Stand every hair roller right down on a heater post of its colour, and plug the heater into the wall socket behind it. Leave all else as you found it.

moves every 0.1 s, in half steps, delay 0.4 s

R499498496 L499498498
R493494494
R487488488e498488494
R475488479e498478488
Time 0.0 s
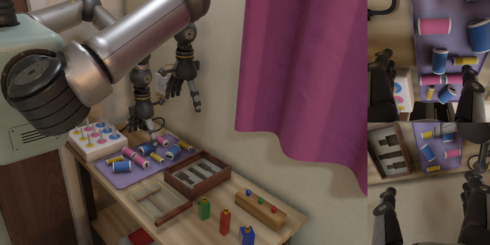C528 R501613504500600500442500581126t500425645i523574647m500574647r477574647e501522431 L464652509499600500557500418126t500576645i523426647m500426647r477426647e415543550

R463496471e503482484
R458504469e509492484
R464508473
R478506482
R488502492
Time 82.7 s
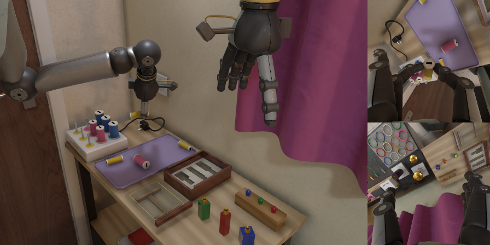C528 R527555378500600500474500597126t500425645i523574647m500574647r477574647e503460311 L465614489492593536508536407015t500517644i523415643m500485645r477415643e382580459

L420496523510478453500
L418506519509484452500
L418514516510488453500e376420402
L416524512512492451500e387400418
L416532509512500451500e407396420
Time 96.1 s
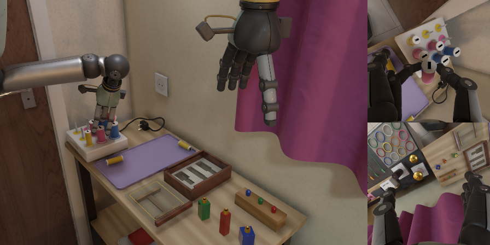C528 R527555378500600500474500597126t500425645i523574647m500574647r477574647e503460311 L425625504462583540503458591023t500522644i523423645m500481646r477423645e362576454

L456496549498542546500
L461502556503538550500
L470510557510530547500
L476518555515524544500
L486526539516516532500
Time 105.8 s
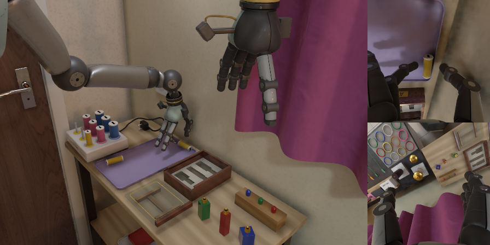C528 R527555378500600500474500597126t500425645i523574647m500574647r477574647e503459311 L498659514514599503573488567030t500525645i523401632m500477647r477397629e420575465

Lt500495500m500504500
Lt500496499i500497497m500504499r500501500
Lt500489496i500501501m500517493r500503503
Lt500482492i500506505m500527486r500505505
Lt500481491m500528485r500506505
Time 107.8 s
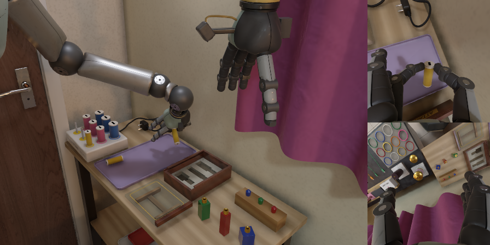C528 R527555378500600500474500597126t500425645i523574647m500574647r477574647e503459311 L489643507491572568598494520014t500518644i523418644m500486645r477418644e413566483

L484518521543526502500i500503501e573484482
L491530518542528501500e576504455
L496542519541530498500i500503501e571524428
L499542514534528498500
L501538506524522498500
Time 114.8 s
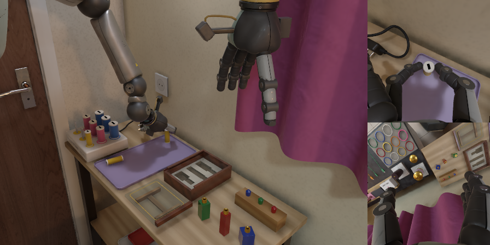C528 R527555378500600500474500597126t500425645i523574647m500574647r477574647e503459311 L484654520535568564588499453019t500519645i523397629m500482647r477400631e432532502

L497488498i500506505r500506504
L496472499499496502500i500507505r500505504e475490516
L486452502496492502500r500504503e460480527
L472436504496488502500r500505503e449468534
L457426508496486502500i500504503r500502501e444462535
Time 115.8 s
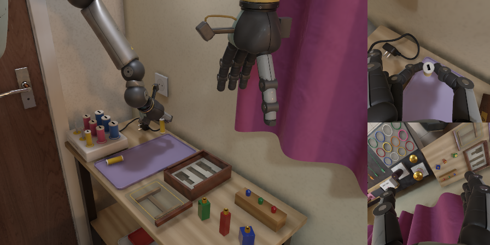C528 R527555378500600500474500597126t500425645i523574647m500574647r477574647e503459311 L475637522526572564593499464015t500517644i523413641m500484646r477412641e416522512

L406468505499470504500i500503501r500504502
L404478501499468504500i500499499r500504502e490496503
L404486498500468503500i500501500e497496500
L402494494503470502500i500503501r500503501e498504499
L402500491505472504500
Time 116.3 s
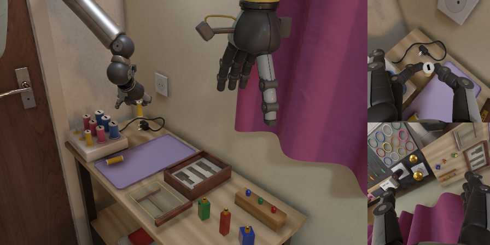C528 R527555378500600500474500597126t500425645i523574647m500574647r477574647e503460311 L454625525511575565599500484015t500517644i523417643m500484646r477417643e402517516

L403500492506474502500i500504502r500502501e502508497
L406500489506476502500e514496501
L404500491507478500500e524488501
L404502491507478500500e520492500
L407508490507480500500e512506497
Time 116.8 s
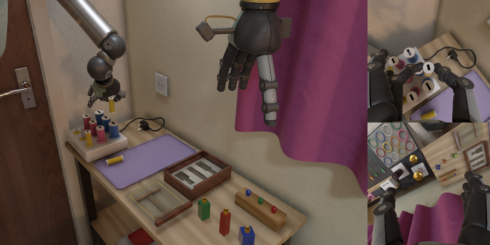C528 R527555378500600500474500597126t500425645i523574647m500574647r477574647e503460311 L427623525491574567599503511015t500517644i523420644m500484646r477422645e399517516

L417516490507484500500e502518497
L443524492506488499500e502526494
L466524495504492498500
L488514496503496500500
hold
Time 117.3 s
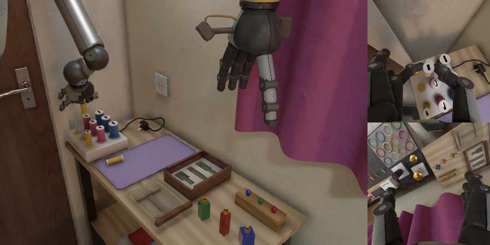C528 R527556378500600500474500597126t500425645i523574647m500574647r477574647e503460311 L400625523477569569595501531015t500517644i523422645m500484646r477422645e402517516

hold
hold
hold
hold
hold
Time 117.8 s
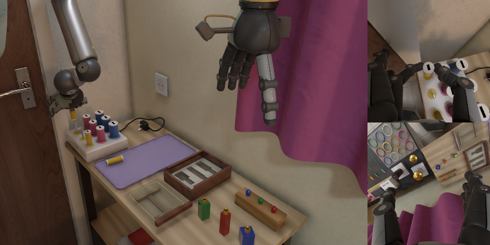C528 R528555378500600500474500597126t500425645i523574647m500574647r477574647e503460311 L396628522474568569594500535015t500517644i523422645m500484646r477422645e403521515

hold
L500500497
L501504498503500500500
L501506498
L501506498503498500500
L500508497
L500508497
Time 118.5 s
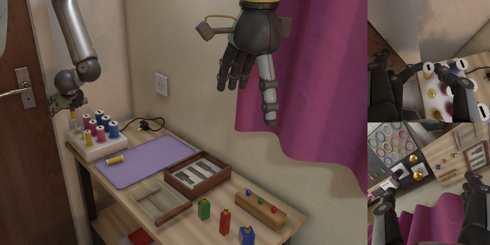C528 R527555378500600500474500597126t500425645i523574647m500574647r477574647e503460311 L396629522475567570594500534015t500517644i523422645m500484646r477422645e404521515

L500508497
L498508499
L498508499
L498508496
L498510496
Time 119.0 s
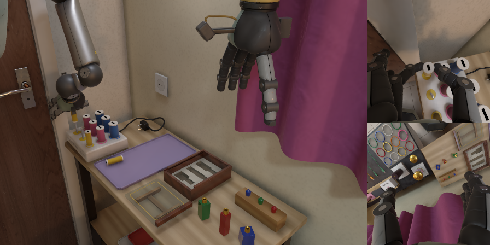C528 R527555378500600500474500597126t500425645i523574647m500574647r477574647e503460311 L396631522474566570594499535015t500517644i523422645m500484646r477422645e406524514

L500508497
L498508499
L498508499
L500508497
L500508497
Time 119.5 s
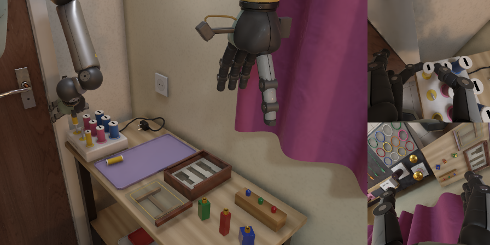C528 R527555378500600500474500597126t500425645i523574647m500574647r477574647e503460311 L396634522474566570593499535015t500517644i523422645m500484646r477422645e408525513

L498508499
L498508499
L500510497
L500510497
L500508497
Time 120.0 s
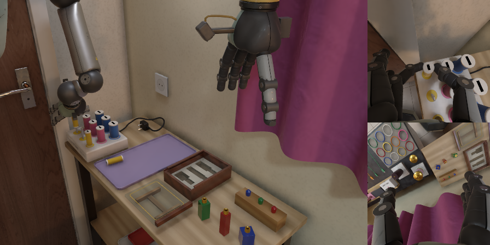C528 R527555378500600500474500597126t500425645i523574647m500574647r477574647e503460311 L396638523474566570593499536015t500517644i523422645m500484646r477422645e408527512

L500508497
L498508499e497506498
L498508499e491508498
L497508498e491508498
L500508497
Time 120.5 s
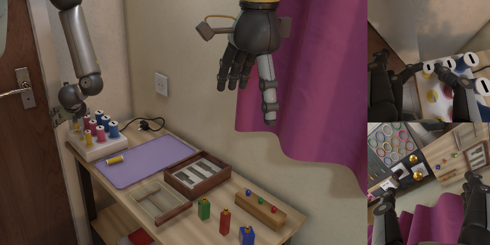C528 R527555378500600500474500597126t500425645i523574647m500574647r477574647e503460311 L396640522474566570593499536015t500517644i523422645m500484646r477422645e410529511

L500508497
L500508497
L498506499
L498504499
L500498497
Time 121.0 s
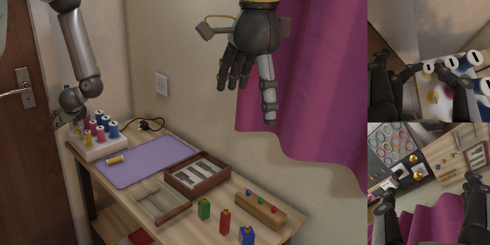C528 R527555378500600500474500597126t500425645i523574647m500574647r477574647e503460311 L396643522474566570593499536015t500517644i523422645m500484646r477422645e408531511

hold
L498498499
hold
hold
hold
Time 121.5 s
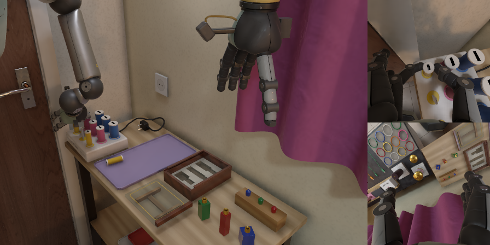C528 R527555378500600500474500597126t500425645i523574647m500574647r477574647e503460311 L396644522474566570593499535015t500517644i523422645m500484646r477422645e408531511

Lt500487495m500520492
L500496497t500497499m500505499
Lt500501500m500499500
L497494498
L497492498t500501500m500500499
L497488498t500501500
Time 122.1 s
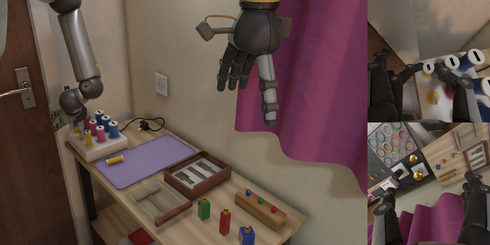C528 R527555378500600500474500597126t500425645i523574647m500574647r477574647e503460311 L396643522474567570593499536017t500517644i523422645m500483647r477422645e408531511

L497480498t500503500m500497500
L497474498t500509500i500490495m500492500r500490495
L498470496t500513500i500486492m500489500r500486492
L500468497501498498500t500513500i500482489m500488500r500486492
L502470497502488487500t500512500i500485489m500488500r500487491
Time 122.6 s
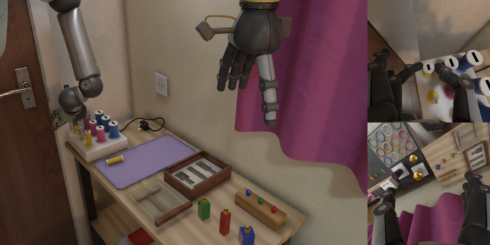C528 R527555378500600500474500597126t500425645i523574647m500574647r477574647e503460311 L396640522474567570593499536022t500520645i523422645m500481646r477422645e407530511

L508472493502478474500t500512500i500489491m500488500r500489491
L514474488503466462500t500512500i500493494m500488500r500491493
L522478484505458456500t500512500m500489500r500494495
L530480480505452454500
L535482476505450454500
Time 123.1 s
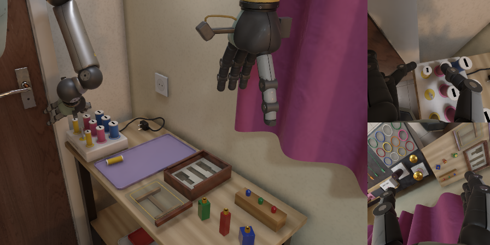C528 R527555378500600500474500597126t500425645i523574647m500574647r477574647e503460311 L397633522475569568590490543053t500536645i523402633m500465646r477404634e402524514

L536486475505448454500r500499499
L536488475504448455500
L536488475502448457500
L536490475503446460500
L538490473503444460500
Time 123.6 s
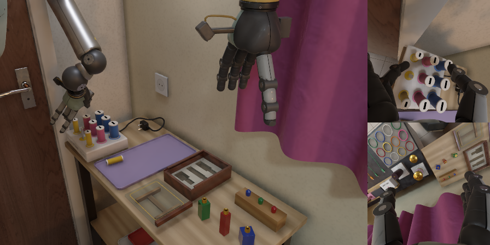C528 R527555378500600500474500597126t500425645i523574647m500574647r477574647e503460311 L407629516477577559544454577074t500547645i523398629m500455646r477399631e398519516

L536490472503444460500e509492502
L535492474502444461500e509490502
L533494472500444463500
L533494472500440463500
L532494474501440466500
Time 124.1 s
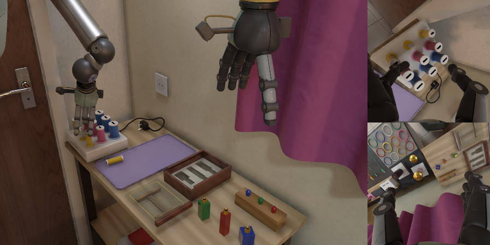C528 R527555378500600500474500597126t500425645i523574647m500574647r477574647e503460311 L417626509480584550482447583075t500547645i523398629m500455646r477399631e398517516

L530498473500440467500
L530502473498440469500
L529504472499438472500
L529508472499438472500
L526514472499438472500
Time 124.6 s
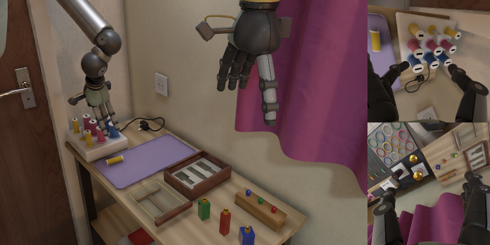C528 R527555378500600500474500597126t500425645i523574647m500574647r477574647e503460311 L426626502483590539426462555075t500547645i523398629m500455646r477399631e399516516

L523520472496438475500
L523528470495436476500
L520536470497436478500e515514496
L517546470496438479500e516516495
L514554471496442482500
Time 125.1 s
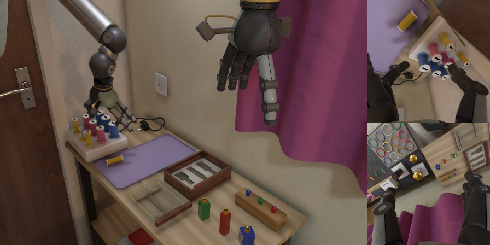C528 R527555378500600500474500597126t500425645i523574647m500574647r477574647e503460311 L434631494486595528401485503075t500547645i523398629m500455646r477399631e400518516

L509558472497458488500
L506560475499474492500
L503556482499488494500
L501546488
L500526493
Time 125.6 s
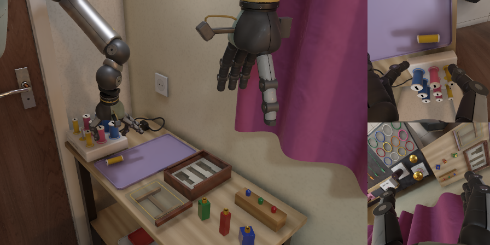C528 R527555378500600500474500597126t500425645i523574647m500574647r477574647e503460311 L438643487488597519410498457075t500547645i523398629m500455646r477399631e405524514

hold
hold
hold
hold
Le485514496
